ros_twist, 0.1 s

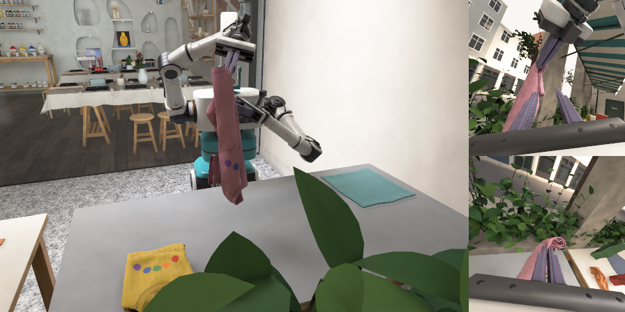R 557 -118 1345, 80 -37 -47, -30 -93 22, 4. L 469 -87 1238, 66 -65 38, -75 -55 36, 46. Base. Camera 1498 -323 1478, -90 22 -38, 24 97 0

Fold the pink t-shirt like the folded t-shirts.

right_twist: {linear: {x: 0.000, y: 0.000, z: 0.000}, angular: {x: 0.00, y: 0.00, z: -0.03}}
right_gripper: {position: 0.000}
left_twist: {linear: {x: 0.027, y: -0.015, z: -0.003}, angular: {x: 0.00, y: -0.12, z: -0.54}}
left_gripper: {position: 0.045}
cmd_vel: {linear: {x: 0.000, y: 0.000}, angular: {z: 0.00}}
